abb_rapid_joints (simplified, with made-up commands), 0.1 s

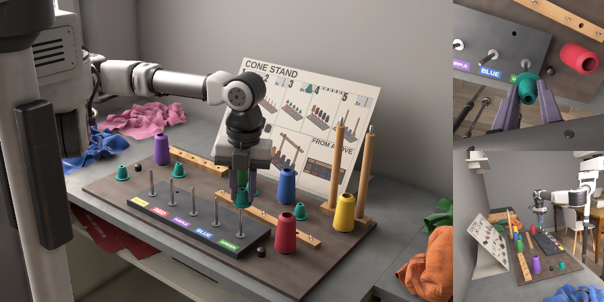R joints -50 84 91 129 95 93 72, 598 -95 141, 0 -1 -100, 49 -87 0, 25. Torso joints 687. Base. Camera -161 -653 687, 71 56 -43, 63 -78 1
MoveAbsJ [-50.3,84.0,91.1,129.5,95.1,92.6,71.9], v10, fine, tool0;
g_MoveTo 24.8;
Set_torso [687.1];
Set_base [0.0,0.0,0.0];

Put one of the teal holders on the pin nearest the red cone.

MoveAbsJ [-51.2,83.9,92.0,128.8,95.9,92.2,73.3], v100, fine, tool0;
g_MoveTo 19.9;
